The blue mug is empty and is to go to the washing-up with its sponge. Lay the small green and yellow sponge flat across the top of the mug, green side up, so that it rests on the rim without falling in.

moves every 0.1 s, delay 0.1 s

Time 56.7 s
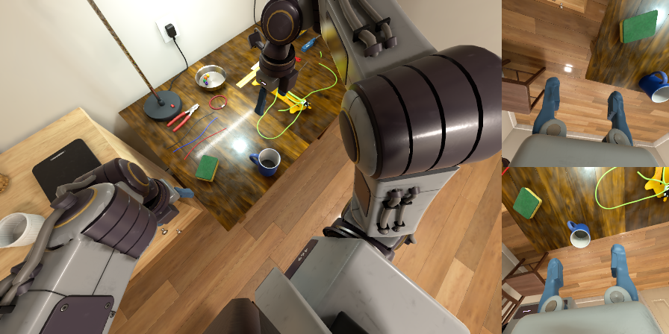C569 R511586327500600500570500572072e531530272 L454602264500600500569500572072e463531203

hold
R497502499500502500500
R493506497500505500500
R483513493500510500500
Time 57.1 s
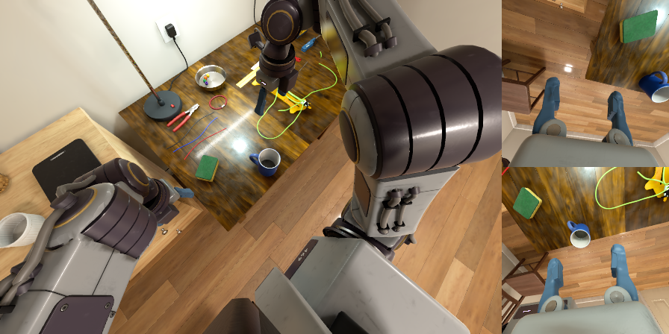C569 R511586327500600501570500572072e531530272 L454602264500600500569500572072e463531203

R473522489500515500500
R462530485500519500500
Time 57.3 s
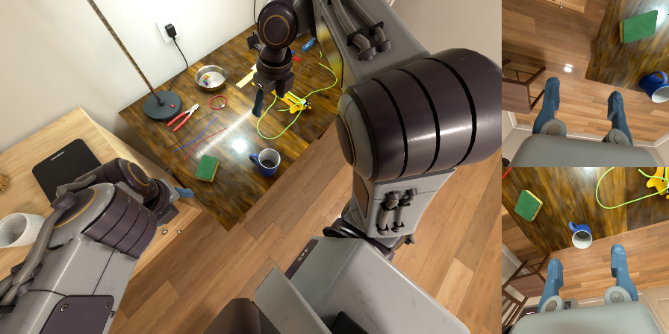C569 R509588326500600501573500568072e529531271 L454602264500600500569500572072e463531203

R455536483500521500500
R451539481500521500500e480512495
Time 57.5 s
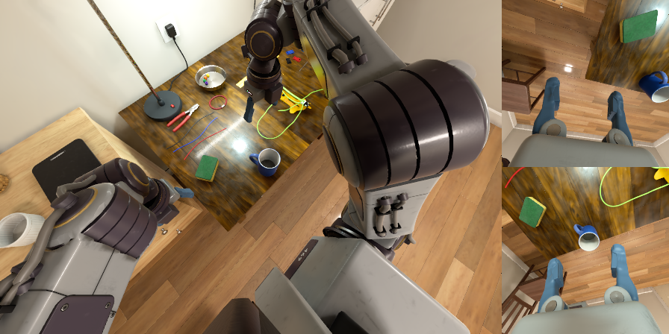C569 R503593324500600500580499561072e526532270 L454602264500600500569500572072e463531203

R449540480500521500500e484511498
R448540480500521501500e486510502
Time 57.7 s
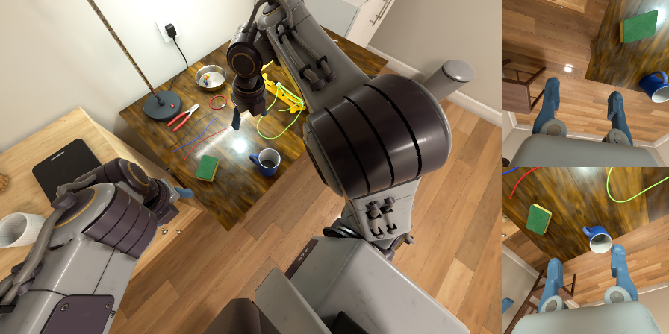C569 R495599321501600500586499550072e522534269 L454602264500600500569500572072e463531203

R448540480500522501500e487511506
R448541480500522501500e487513510
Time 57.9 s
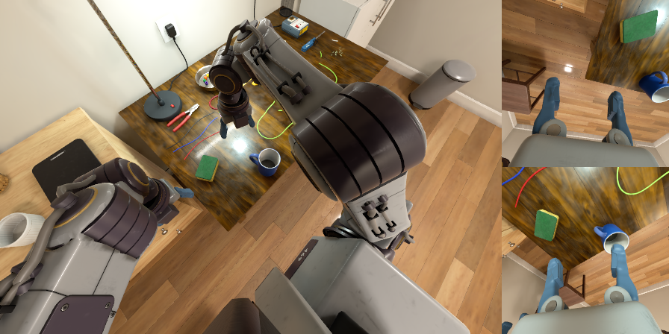C569 R487606318501600500592499539072e520536269 L454602264500600500569500572072e463531203

R449542480501522501500e486517513
R451544481501522501500
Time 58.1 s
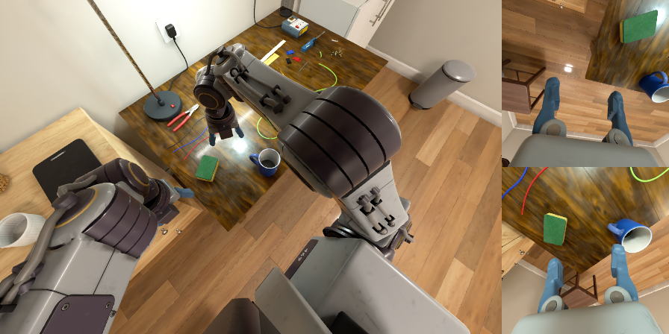C569 R478613315501600500596499527072e518539271 L454602264500600500569500572072e463531203

R454546482501521501500
R459548484500521501500
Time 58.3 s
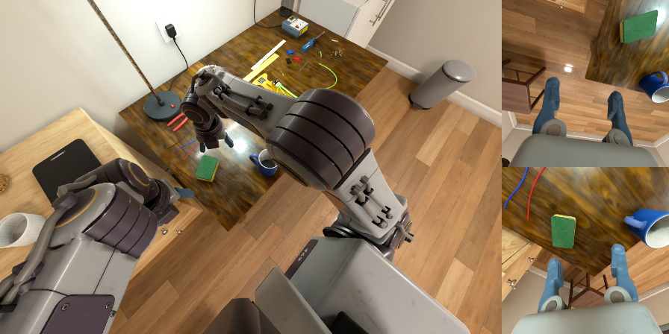C569 R470620312501600500599499515072e515542274 L454602264500600500569500572072e463531203

R465550486500521501500
R473547489500521501500
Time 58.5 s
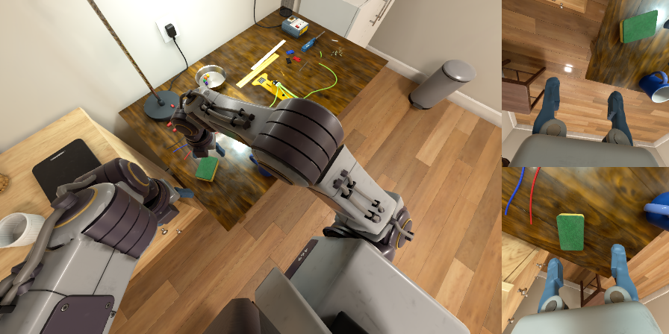C569 R463628309501600500600499503072e511547275 L454602264500600500569500572072e463531203

R482542493501520501500
R489533496501515501500
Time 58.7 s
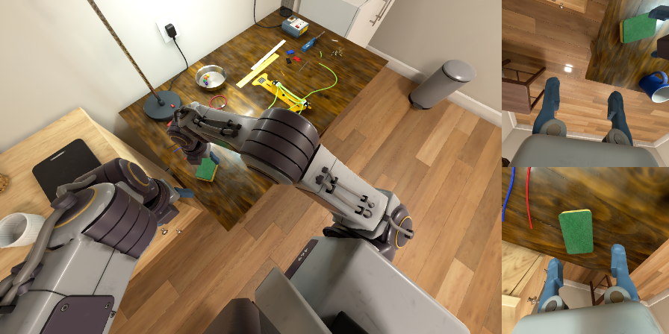C569 R458636307501600499600498491072e507553277 L454602264500600500569500572072e463531203

R495523498501510501500
R498513500
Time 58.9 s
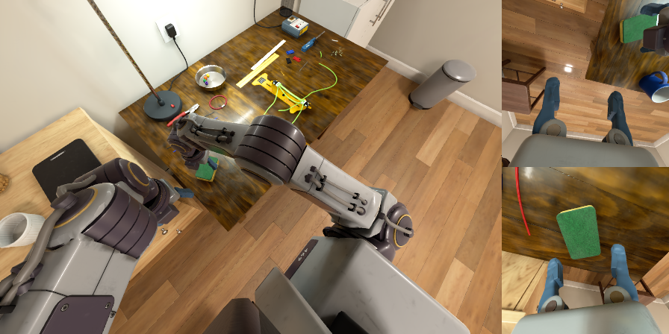C569 R456642306501600499598499481072e505558278 L454602264500600500569500572072e463531203

R499506501
hold
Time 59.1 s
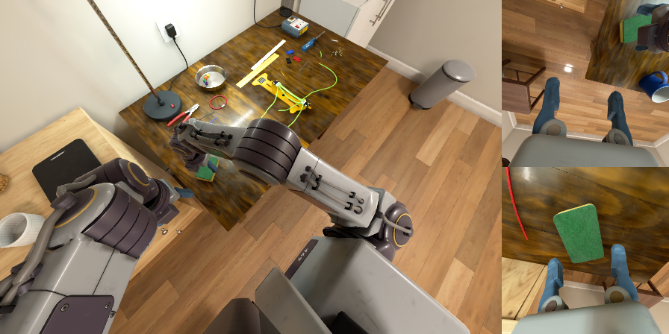C569 R455645305501600500597499477072e504559279 L454602264500600500569500572072e463531203

hold
R500500500
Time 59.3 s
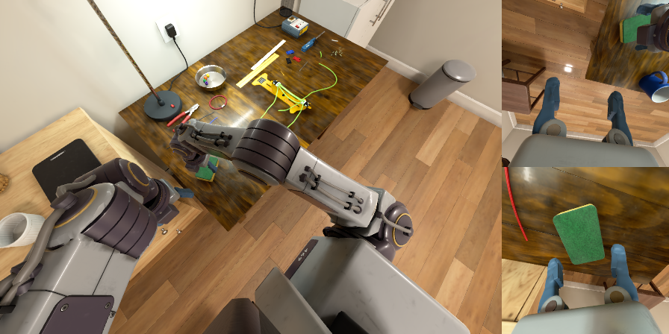C569 R455646306500600500597499476072e504560279 L454602264500600500569500572072e463531203

hold
R500501500
R499506502500500501500
R499512505
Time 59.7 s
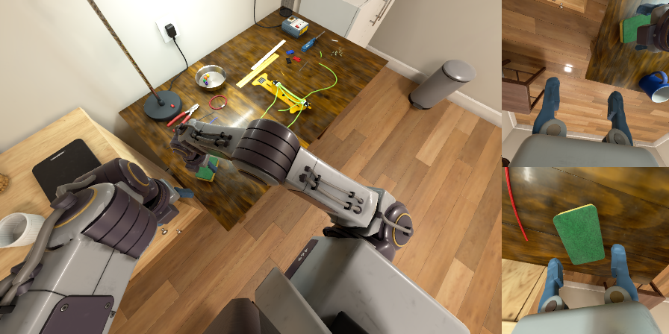C569 R455646306500600500597500476072e504560279 L454602264500600500569500572072e463531203

R500520507
R501524509
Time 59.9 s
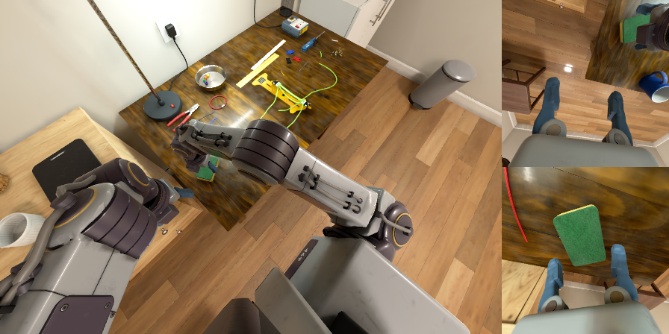C569 R455647306500600500597500476072e504561279 L454602264500600500569500572072e463531203

R502525508
R501521507
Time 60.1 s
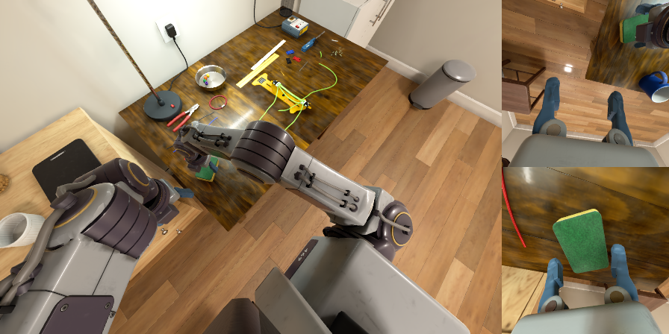C569 R455651308500600500597500476072e503564281 L454602264500600500569500572072e463531203

R501516505
R501510503500500500483
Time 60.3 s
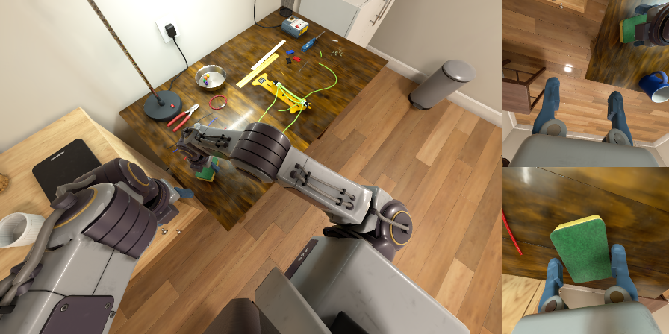C569 R455655309500600500597500476072e502567282 L454602264500600500569500572072e463531203

R501507502
R500504501
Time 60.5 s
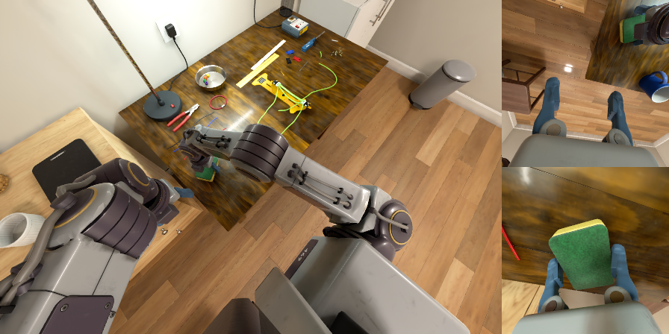C569 R455657310500600500597500476072e502568282 L454602264500600500569500572072e463531203

hold
hold
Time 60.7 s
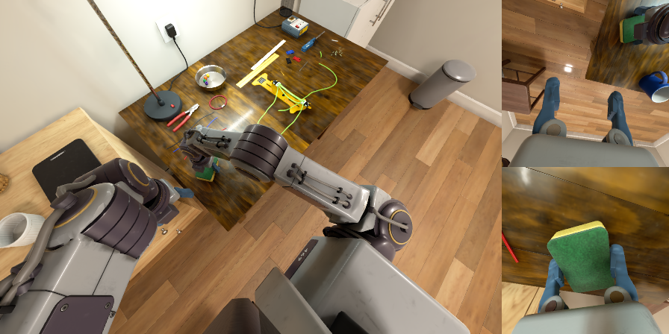C569 R455658310500600500597500476066e502569283 L454602264500600500569500572072e463531203

R500501500500500500493
hold
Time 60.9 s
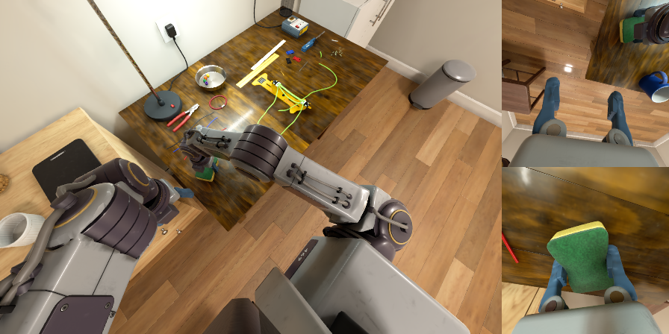C569 R455658310500600500597500476056e502569283 L454602264500600500569500572072e463531203

hold
hold
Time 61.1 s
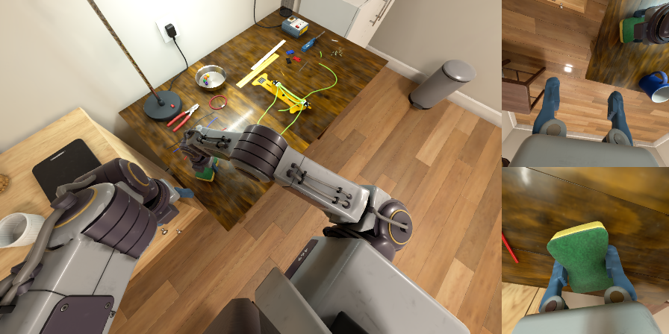C569 R455658310500600500597500476053e502569283 L454602264500600500569500572072e463531203

hold
R500494500
R500485500
R501468500
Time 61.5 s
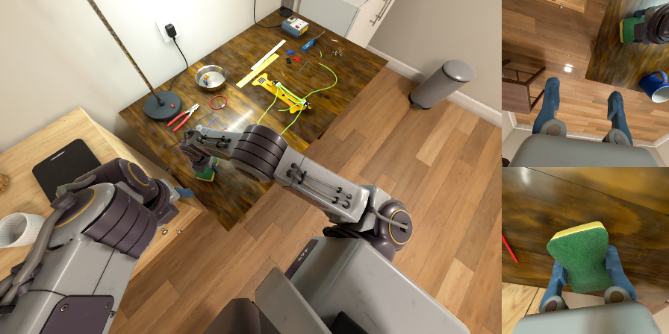C569 R455658310500600500597500476053e502569283 L454602264500600500569500572072e463531203

R504453500
R512441500
